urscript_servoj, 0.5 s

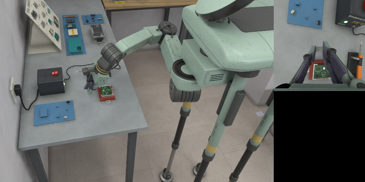R joints 101 97 -75 137 -98 84 30, 593 -216 81, 39 -20 -90, 9 -96 25, 19. Torso joints 592. Base. Camera 661 719 921, -23 -70 -67, -97 25 6
servoj([1.7614, 1.6862, -1.3143, 2.3837, -1.7113, 1.4621, 0.5165])
rq_move(215)
set_torso([0.592])
set_base([0.000, 0.000, 0.0000])

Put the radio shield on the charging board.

servoj([1.7939, 1.6992, -1.3547, 2.2156, -1.3602, 1.6432, 0.4410])
rq_move(254)
